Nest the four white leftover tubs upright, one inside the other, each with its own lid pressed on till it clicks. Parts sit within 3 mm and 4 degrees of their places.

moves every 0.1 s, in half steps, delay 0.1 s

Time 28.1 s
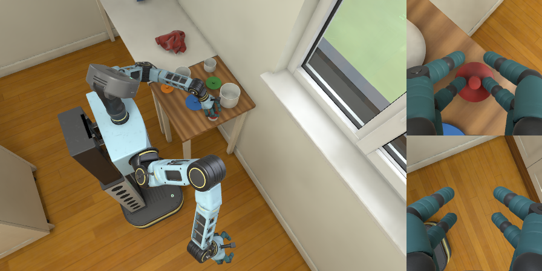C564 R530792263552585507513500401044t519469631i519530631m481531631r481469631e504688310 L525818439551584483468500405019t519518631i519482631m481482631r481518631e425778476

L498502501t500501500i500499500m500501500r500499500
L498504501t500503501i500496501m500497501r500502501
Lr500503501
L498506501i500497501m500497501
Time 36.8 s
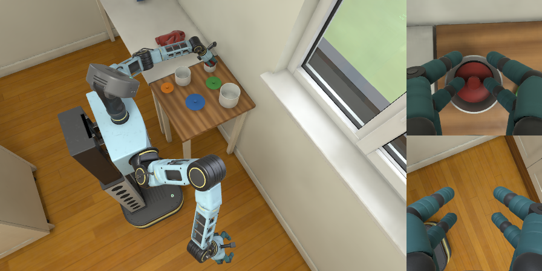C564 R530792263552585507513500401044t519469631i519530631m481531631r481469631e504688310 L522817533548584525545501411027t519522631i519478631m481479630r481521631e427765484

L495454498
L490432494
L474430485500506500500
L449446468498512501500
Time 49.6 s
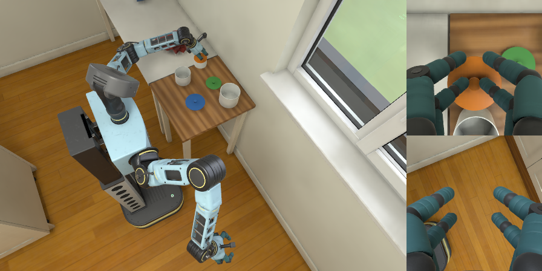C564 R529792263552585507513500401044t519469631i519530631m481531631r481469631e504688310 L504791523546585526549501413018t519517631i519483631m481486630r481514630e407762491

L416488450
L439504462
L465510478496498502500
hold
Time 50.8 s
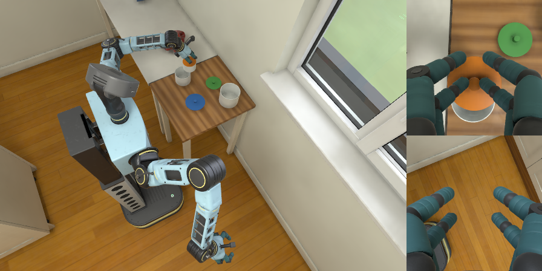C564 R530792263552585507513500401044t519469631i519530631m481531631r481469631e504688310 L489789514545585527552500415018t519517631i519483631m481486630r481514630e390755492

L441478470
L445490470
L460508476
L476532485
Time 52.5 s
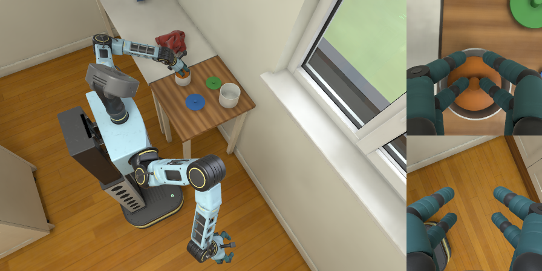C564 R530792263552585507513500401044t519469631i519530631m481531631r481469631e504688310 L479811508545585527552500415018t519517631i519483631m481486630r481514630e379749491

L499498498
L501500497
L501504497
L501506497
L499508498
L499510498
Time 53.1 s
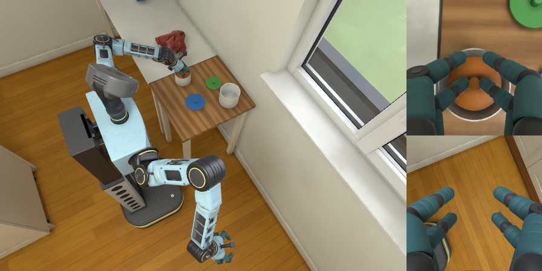C564 R530792263552585507513500401044t519469631i519530631m481531631r481469631e504688310 L479811508545585527552500415018t519517631i519483631m481486630r481514630e379750491

L497498499
hold
L498498501
hold
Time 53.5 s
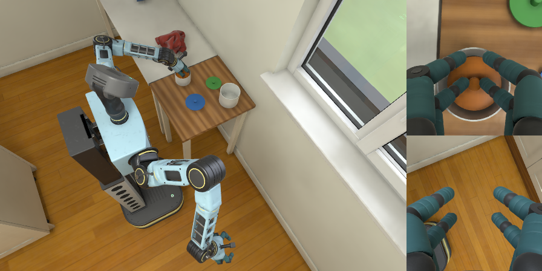C564 R529792263552585507513500401044t519469631i519530631m481531631r481469631e504688310 L479811508545585527552500415018t519517631i519483631m481486630r481514630e379750491

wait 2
Lm500509497r500490496
Lm500504499r500496499
L498498501t500501500i500499500m500499500r500501500
Lt500503500i500497500m500497500r500503500
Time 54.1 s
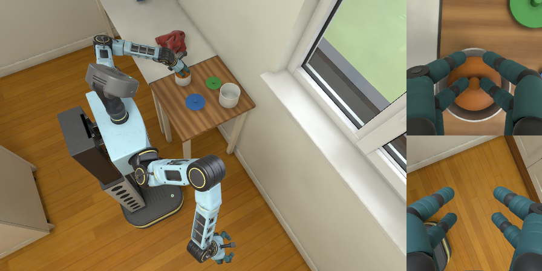C564 R530792263552585507513500401044t519469631i519530631m481531631r481469631e504688310 L479811508545585527552500415018t519517631i519483631m481486630r481515630e379750491

Lt500505500i500495500m500495500r500504500
L499498498i500496500
Lm500496500
Lr500502500
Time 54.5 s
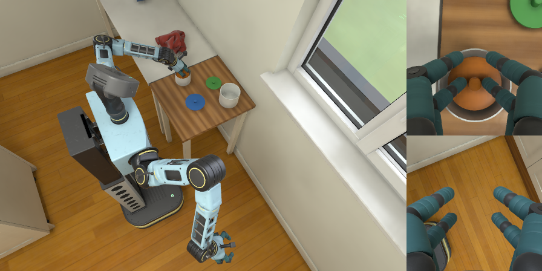C564 R530792263552585507513500401044t519469631i519530631m481531631r481469631e504688310 L479811508545585527552500415026t519521631i519479631m481482630r481519630e379750491

Lm500498501r500502501
L497484499r500502501
L499466498
L506442499m500499500r500501500
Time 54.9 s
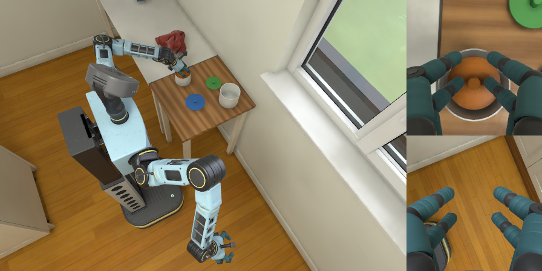C564 R530792263552585507513500401044t519469631i519530631m481531631r481469631e504688310 L479810508545585527552500415028t519522631i519478631m481479631r481521631e379750491

L517428498
L547436495500498500500
L580458493500496500500
L611484488500494500500
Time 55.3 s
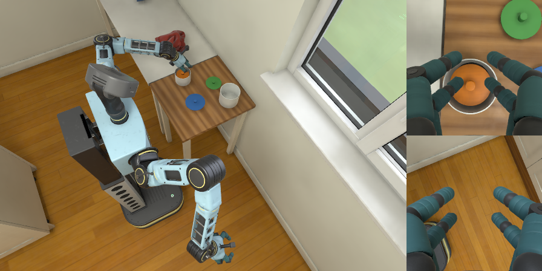C564 R529792263552585507513500401044t519469631i519530631m481531631r481469631e504688310 L484800508545585527553500415028t519522631i519478631m481478631r481522631e381750492

L632500483502494499500
L635524480502494499500
L630548480504494498500
L618574482504494498500
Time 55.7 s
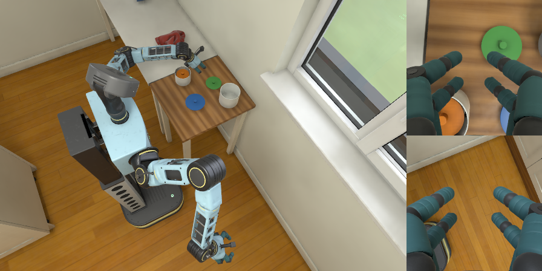C564 R530792263552585506513499401044t519469631i519530631m481531631r481469631e504688310 L505801506543586528556499417028t519522631i519478631m481478631r481522631e403766489

L608588485504494498500
L589586488
L570572492
L543548495503498496500
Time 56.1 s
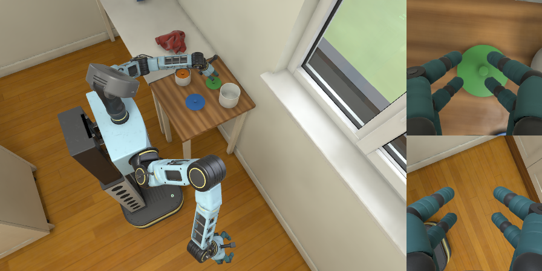C564 R530792263552585506513500401044t519469631i519530631m481531631r481469631e504688310 L523814504542586530558500419028t519522631i519478631m481478631r481522631e422773482

L520524496
hold
hold
hold
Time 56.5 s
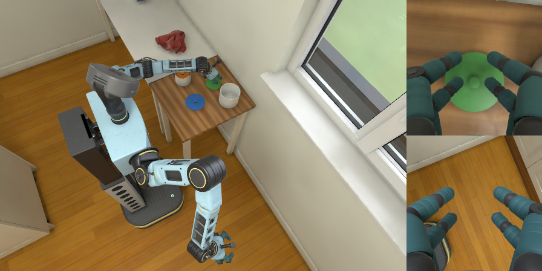C564 R530792263552585507513500401044t519469631i519530631m481531631r481469631e504688310 L527819503543585531559500419028t519522631i519478631m481478631r481522631e427774478

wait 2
L496500502
hold
L497500504
hold
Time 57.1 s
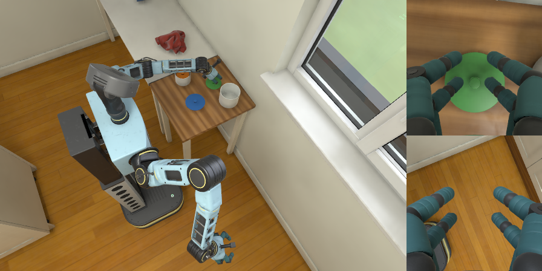C564 R530792263552585507513500401044t519469631i519530631m481531631r481469631e504688310 L527819503543585531559500419028t519522631i519478631m481478631r481522631e427774478

hold
L497498499
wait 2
L496514497
L496528497
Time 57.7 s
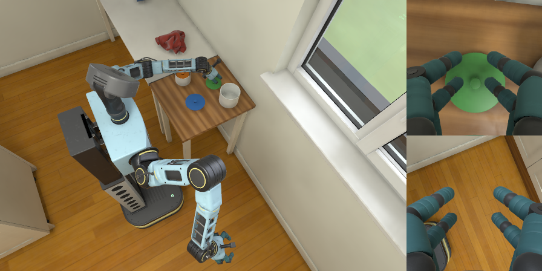C564 R530792263552585507513500401044t519469631i519530631m481531631r481469631e504688310 L527819503543585531559500419028t519522631i519478631m481478631r481522631e427774478

L496528497
hold
hold
hold
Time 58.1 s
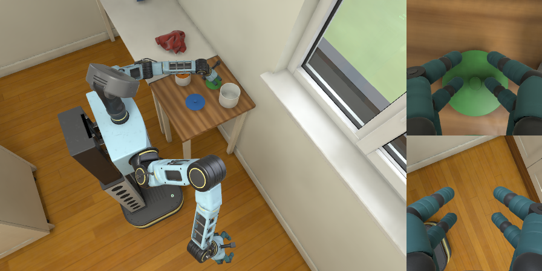C564 R530792263552585507513500401044t519469631i519530631m481531631r481469631e504688310 L527823503543585531559500419028t519522631i519478631m481478631r481522631e427775478

hold
L499500498t500495500i500505500m500505500r500495500
L498502496t500494498i500508498m500508498r500492498
L498504496t500496500i500504500m500504500r500496500
L497506499t500493498i500510497m500510497r500491497
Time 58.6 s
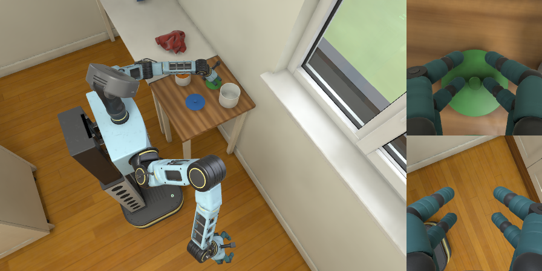C564 R530792263552585507513500401044t519469631i519530631m481531631r481469631e504688310 L527823503543585531559500419021t519519631i519482631m481482631r481518631e427775477

Lt500501501i500499501m500499501r500501501
Lt500501501i500498501
L497502499
hold
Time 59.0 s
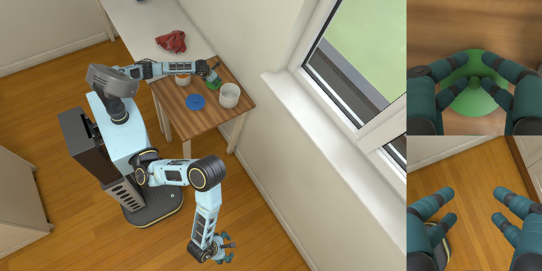C564 R530792263552585507513500401044t519469631i519530631m481531631r481469631e504688310 L527824503543585531559500419015t519516631i519485630m481484630r481516630e427775477

Lm500498501r500502501
Lm500497501
Lm500512495r500488495
L498504501
Lr500489496
Lm500510497
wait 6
L496492500
L491476500
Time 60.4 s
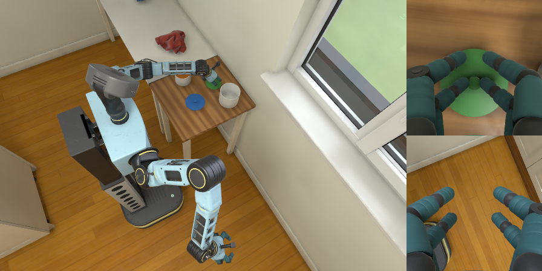C564 R530792263552585507513500401044t519469631i519530631m481531631r481469631e504688310 L527824503543585531559500419018t519517631i519483631m481486630r481515630e427775477

L474450503
L451426506500502500500
L428412509500504500500e434482538
L411408512
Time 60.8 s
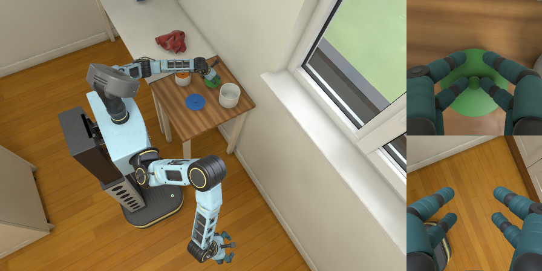C564 R530793263552585507513500401044t519469631i519530631m481531631r481469631e504688310 L524818503543585531558500419018t519517631i519483631m481486630r481515630e423774480

L400412513500506500500
L392420515
L383438515499506503500
L376458514499506503500
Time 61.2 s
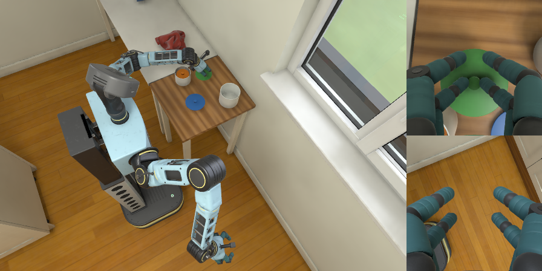C564 R530792263552585507513500401044t519469631i519530631m481531631r481469631e504688310 L508803505545584530556500417018t519517631i519483631m481486630r481514630e408769487

L374490515499506503500
L378514514498506501500
L401530510
L430530506498504501500
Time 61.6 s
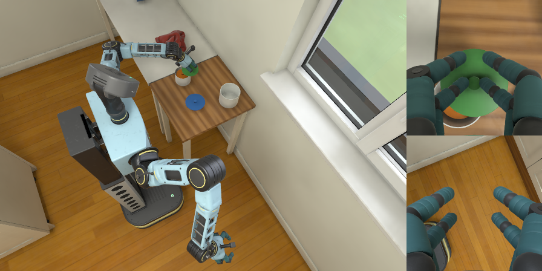C564 R529792263552585507513500401044t519469631i519530631m481531631r481469631e504688310 L488800507546584529554500416018t519517631i519483631m481486630r481514630e386757491

L461522503
hold
hold
hold
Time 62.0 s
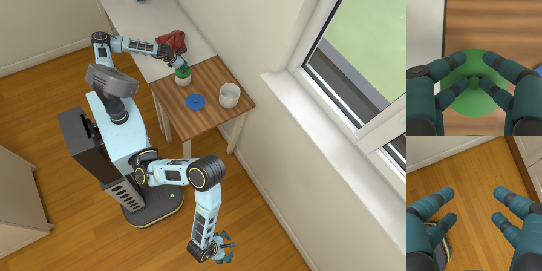C564 R530792263552585507513500401044t519469631i519530631m481531631r481469631e504688310 L479804508546584528552500415018t519517631i519483631m481486630r481514630e378746492

hold
L496500497
L495502498
L495506498
L496508497
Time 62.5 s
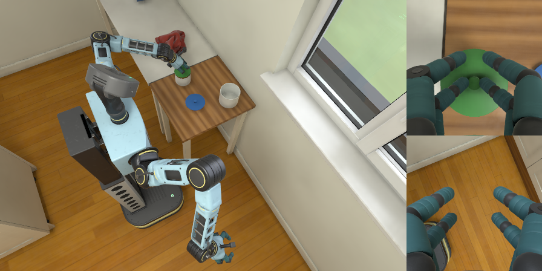C564 R529792263552585507513500401044t519469631i519530631m481531631r481469631e504688310 L479804508546585528552500415018t519517631i519483631m481486630r481514630e378745492

L497510499
L497512499
L497512499
L497512499
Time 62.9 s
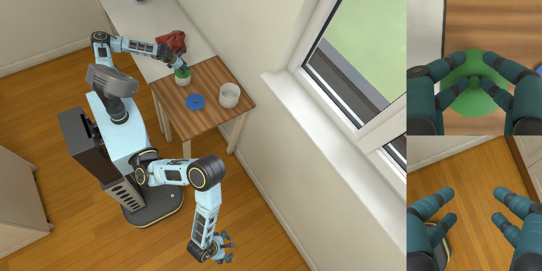C564 R530792263552585507513500401044t519469631i519530631m481531631r481469631e504688310 L479806508546585528552500415018t519517631i519483631m481486630r481514630e378745492

L497512499
L497514499
L497518499
L497522499
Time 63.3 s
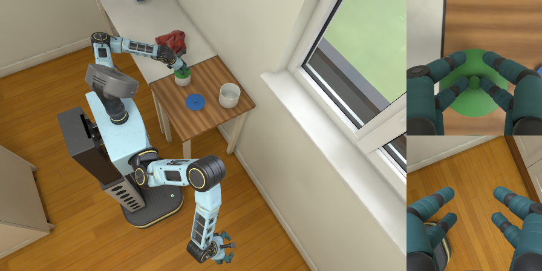C564 R529792263552585507513500401044t519469631i519530631m481531631r481469631e504688310 L479807508546584528552500415018t519517631i519483631m481486630r481515630e378746492

L498526501
L498530501
L498500501
L498500501498500501500
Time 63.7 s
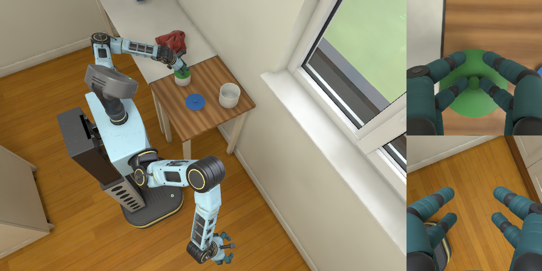C564 R529793262552585507513500401044t519469631i519530631m481531631r481469631e504688310 L479807508546584528552500415018t519517631i519483631m481485630r481514630e378747491

hold
hold
hold
hold
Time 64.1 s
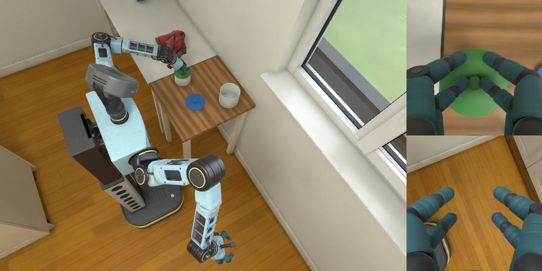C564 R530792263552585507513500401044t519469631i519530631m481531631r481469631e504688310 L479807508545585528552500415018t519517631i519483631m481486630r481515630e378746492

L501492497
L506478494
L525452484
L548428472
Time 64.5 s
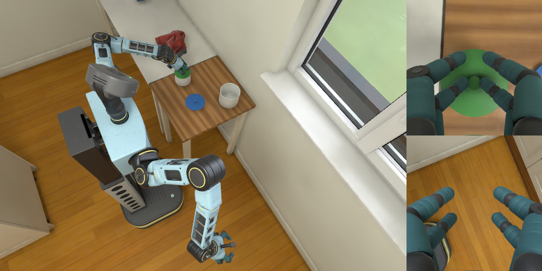C564 R530792263552585506513499401044t519469631i519530631m481531631r481469631e504688310 L479805508545585528552500415018t519517631i519483631m481486630r481514630e378747492

L570414458
L586408449
L594408443
L598410441
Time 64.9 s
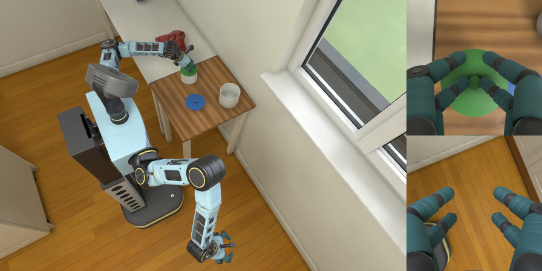C564 R529792263552585506513499401044t519469631i519530631m481531631r481469631e504688310 L491792501545585528552500415018t519517631i519483631m481486630r481514630e388757492

L601418439
L605430437
L612450433
L617468430
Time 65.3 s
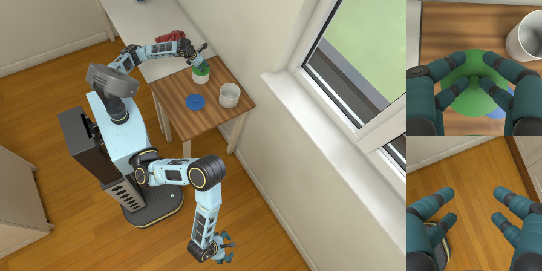C564 R530792263552585506513499401044t519469631i519530631m481531631r481469631e504688310 L508779491545585527552500415018t519517631i519483631m481486630r481514630e412764489

L617484430
L612494433
L589504445
L562512460
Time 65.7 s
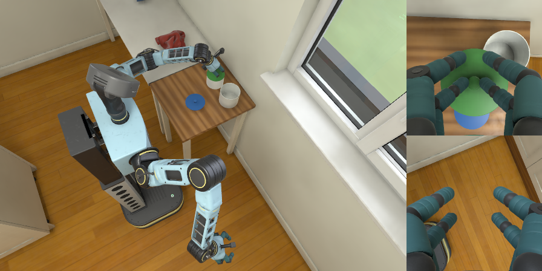C564 R530792263552585506513500401044t519469631i519530631m481531631r481469631e504688310 L528776480544585528552500415018t519517631i519483631m481486630r481514630e434762482

L533512478
L513508491
hold
hold
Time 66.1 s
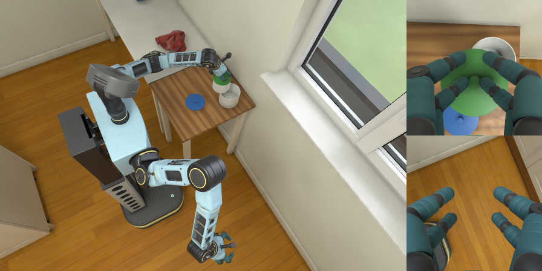C564 R530792263552585507513500401044t519469631i519530631m481531631r481469631e504688310 L535778476545585528552500415018t519517631i519483631m481486630r481514630e441761478

hold
hold
hold
L508488498
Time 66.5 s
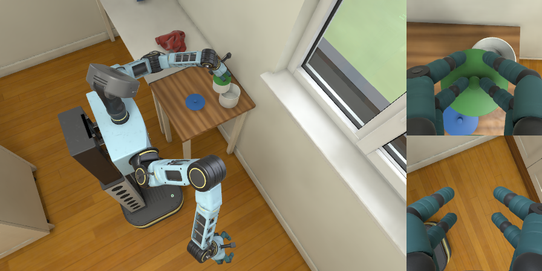C564 R530792263552585507513500401044t519469631i519530631m481531631r481469631e504688310 L535778476546585528552500415018t519517631i519483631m481486630r481514630e441761478

L524476494
L549474485
L568478479
L566488478e554462462
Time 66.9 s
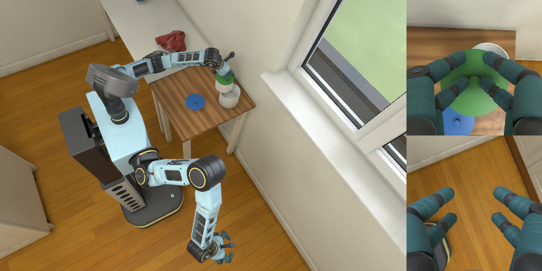C564 R530792263552585507513500401044t519469631i519530631m481531631r481469631e504688310 L540776475545585528552500415018t519517631i519483631m481486630r481514630e445759476

L552500483e538470470
L527522490
L510550497
L500582500
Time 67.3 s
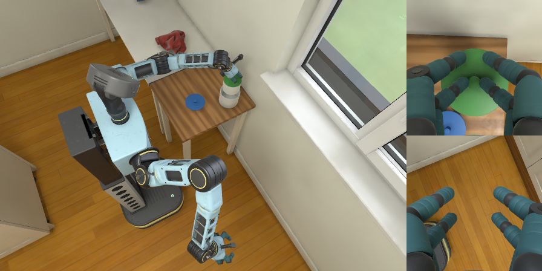C564 R530793263552585507513500401044t519469631i519530631m481531631r481469631e504688310 L549777472545585528552500415018t519517631i519483631m481486631r481514630e452754470

L496606502
L496618500
L496614500
L496590500
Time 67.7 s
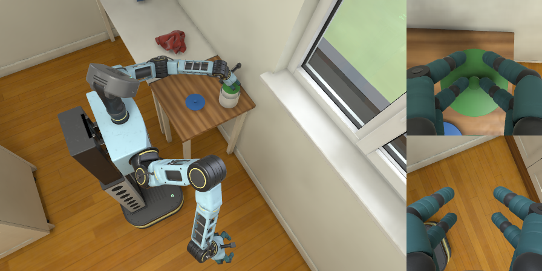C564 R530792263552585507513500401044t519469631i519530631m481531631r481469631e504688310 L549794472545585528552500415018t519517631i519483631m481486631r481514630e450760470

L496562500
L496532500
L497514499
hold
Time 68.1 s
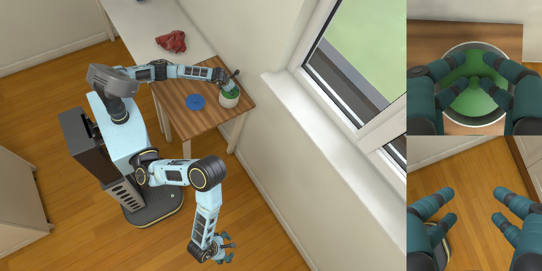C564 R530792263552585507513500401044t519469631i519530631m481531631r481469631e504688310 L549805472545585528552500415018t519517631i519483631m481486631r481514630e448765468

hold
hold
hold
hold
L496498500
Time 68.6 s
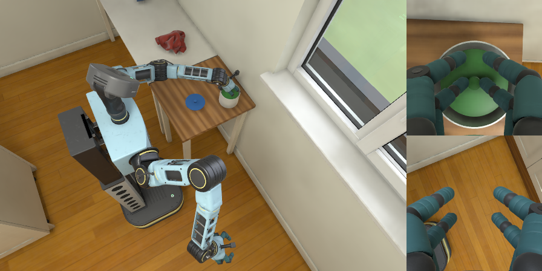C564 R530793263552585507513500401044t519469631i519530631m481531631r481469631e504688310 L549805472546585528552500415018t519517631i519483631m481486631r481514630e448765468

L496502500
L496504500
L496506502
L496508502
L496498500
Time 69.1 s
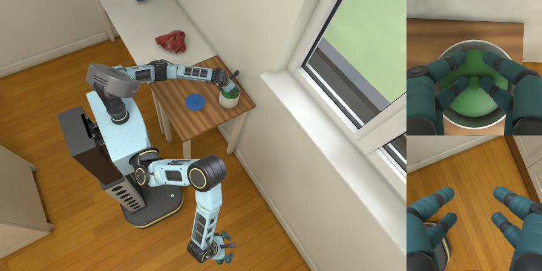C564 R530793263552585507513500401044t519469631i519530631m481531631r481469631e504688310 L549806472546585528552500415018t519517631i519483631m481486630r481514630e448765468

hold
L498498501
hold
hold
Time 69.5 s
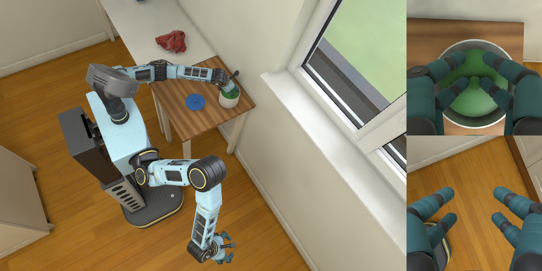C564 R530793263552585507513500401044t519469631i519530631m481531631r481469631e504688310 L549806472545585528552500415018t519517631i519483631m481486630r481514630e448765468

hold
Lm500508497r500491497
Lm500504499r500496499
L496496502t500501500i500499500m500499500r500501500
Lt500503500i500497500m500497500r500503500
Lt500505500i500495500m500495500r500505500
Lt500505500
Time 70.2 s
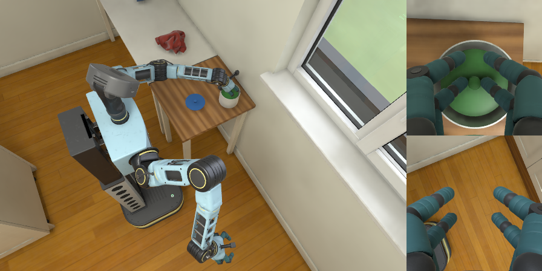C564 R530793263552585507513500401044t519469631i519530631m481531631r481469631e504688310 L549806472546585528552500415021t519519631i519482631m481484631r481517631e448765468

Lm500496500
Lt500501500r500502500
Lm500498500
L497490499r500502500
L497478499
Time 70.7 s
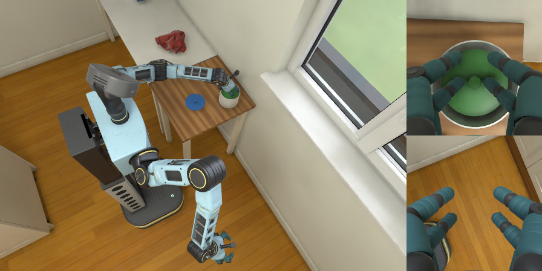C564 R530793263552585507513500401044t519469631i519530631m481531631r481469631e504688310 L549805472545585528552500415028t519523632i519478631m481479631r481521631e448765468

L493456499
L484436500
L461434498500502500500
L432446496500504500500
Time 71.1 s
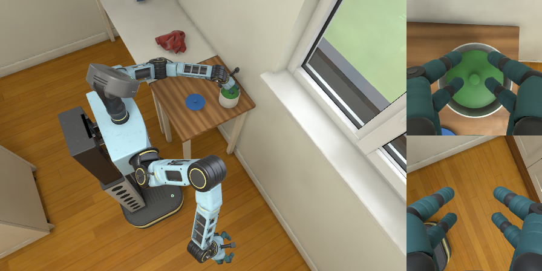C564 R530793263552585507513500401044t519469631i519530631m481531631r481469631e504688310 L547798472546584528552500415028t519523632i519478631m481479631r481522631e448763470

L405476492
L385504489499506503500
L378536488499506503500
L381558489e397536537
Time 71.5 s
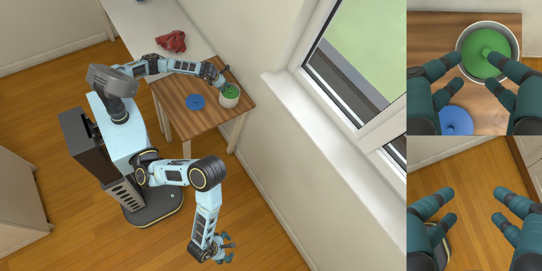C564 R530792263552585507513500401044t519469631i519530631m481531631r481469631e504688310 L532794470547584527550500413028t519523632i519478631m481478631r481522631e438765478

L388576490499504503500
L392584490499504503500
L394586489499504503500
L396586488498506501500
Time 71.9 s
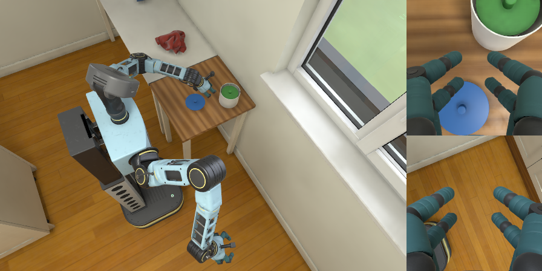C564 R530792263552585507513500401044t519469631i519530631m481531631r481469631e504688310 L514806468547584526547500412028t519523632i519478631m481478631r481522631e420770484

L410572489
L430556492498504501500
L454534495
hold
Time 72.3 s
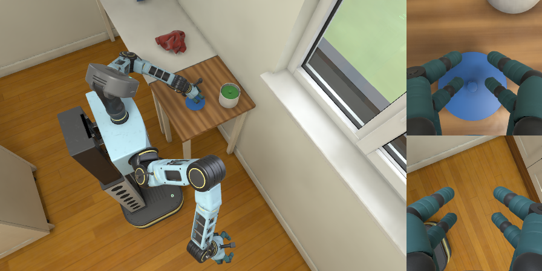C564 R529792263552585507513500401044t519469631i519530631m481531631r481469631e504688310 L500818467548584524545500411028t519523632i519478631m481478631r481522631e406771486

hold
hold
hold
L500514500
L500528500
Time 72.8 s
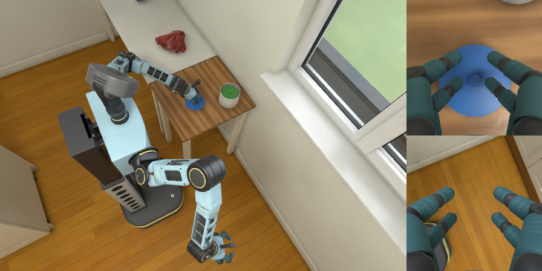C564 R530792263552585507513500401044t519469631i519530631m481531631r481469631e504688310 L498819467547585524545500411028t519523632i519478631m481478631r481522631e403771487

L499528498
hold
L497506499
hold
